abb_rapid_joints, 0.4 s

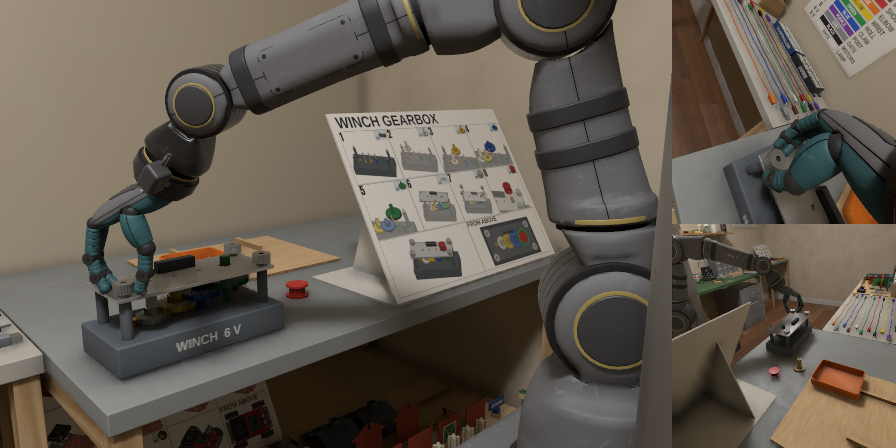R joints -35 6 0 105 -8 33 12, 447 267 100, 0 0 -100, 89 46 0, 27, tips 12 19 104, 20 59 105, 6 59 105. Torso joints 386. Base. Camera -160 508 290, 73 -65 -20, -67 -75 -1
MoveAbsJ [-34.6,5.8,-0.1,104.6,-7.8,33.0,11.9], vmax, fine, tool0;
g_MoveTo 26.8;
Set_thumb [12.3,19.3,104.2];
Set_index [19.8,58.8,105.4];
Set_middle [5.6,58.7,104.8];
Set_torso [386.3];
Set_base [0.0,0.0,0.0];

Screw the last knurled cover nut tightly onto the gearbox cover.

MoveAbsJ [-20.6,10.3,6.1,99.2,27.8,42.2,-49.8], vmax, fine, tool0;
g_MoveTo 27.0;
Set_thumb [12.5,19.2,104.2];
Set_index [19.7,58.6,105.4];
Set_middle [5.6,58.8,104.7];
